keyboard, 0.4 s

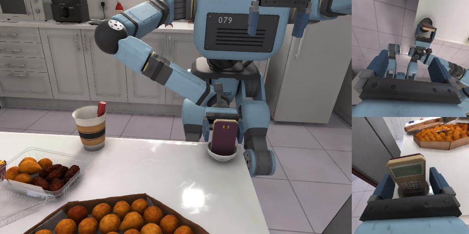R 143 343 573, -5 14 -99, -100 0 5, 82. L 232 67 590, 0 100 0, -100 0 5, 94. Camera 411, 1 45 89, 100 -3 0

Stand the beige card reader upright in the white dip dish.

R> r3 w8 z8
